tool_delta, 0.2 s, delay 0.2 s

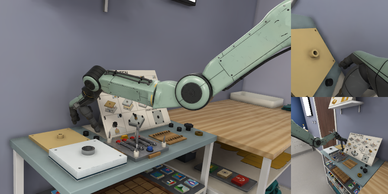R -217 326 981, 22 91 35, -79 -5 61, 115, tips 20 -13 147, 30 120 151, 8 126 150, -13 48 79. Base. Camera 377, 2 19 98, 100 -9 0

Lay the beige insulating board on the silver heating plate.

R499501482501503500475t499519502i500492499m500487500r500500500
